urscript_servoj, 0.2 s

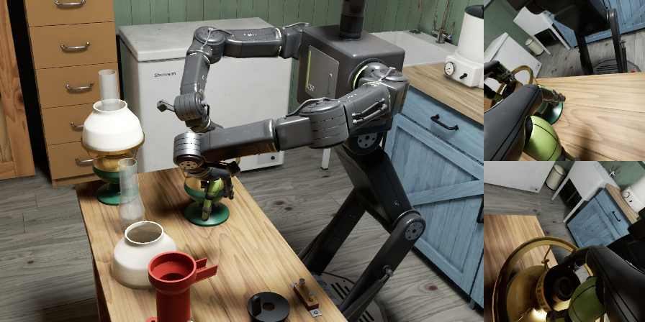R joints 94 4 -109 72 -62 107 28, 421 -48 199, -1 1 -100, -80 -61 0, 66, tips 14 7 125, 25 87 126, 6 87 125, -10 42 56, -22 42 51. L joints 96 34 -114 67 -42 88 65, 481 198 198, 0 0 -100, 76 65 0, 96, tips 15 12 123, 24 -104 125, 7 -106 126, -10 -40 66, -21 -39 60. Torso joints 457. Base. Camera 879 1259 939, -35 -81 -48, -92 38 4
servoj([1.6461, 0.0728, -1.8972, 1.2486, -1.0862, 1.8646, 0.4867]) # right
rq_move(81) # right
set_thumb([0.014, 0.007, 0.125]) # right
set_index([0.025, 0.087, 0.126]) # right
set_middle([0.006, 0.087, 0.125]) # right
set_ring([-0.010, 0.042, 0.056]) # right
set_little([-0.022, 0.042, 0.051]) # right
servoj([1.6710, 0.5862, -1.9839, 1.1647, -0.7372, 1.5290, 1.1344]) # left
rq_move(0) # left
set_thumb([0.015, 0.012, 0.123]) # left
set_index([0.024, -0.104, 0.125]) # left
set_middle([0.007, -0.106, 0.126]) # left
set_ring([-0.010, -0.040, 0.066]) # left
set_little([-0.021, -0.039, 0.060]) # left
set_torso([0.457])
set_base([0.000, 0.000, 0.0000])

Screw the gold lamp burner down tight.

servoj([1.6189, 0.1637, -1.8820, 1.2056, -0.9108, 1.7366, 0.8385]) # right
rq_move(121) # right
set_thumb([0.018, 0.049, 0.116]) # right
set_index([0.022, 0.066, 0.124]) # right
set_middle([0.006, 0.066, 0.121]) # right
set_ring([-0.010, 0.042, 0.057]) # right
set_little([-0.021, 0.041, 0.052]) # right
servoj([1.6629, 0.5872, -1.9726, 1.1618, -0.7458, 1.5326, 1.1365]) # left
set_thumb([0.015, 0.012, 0.124]) # left
set_index([0.024, -0.106, 0.125]) # left
set_torso([0.458])
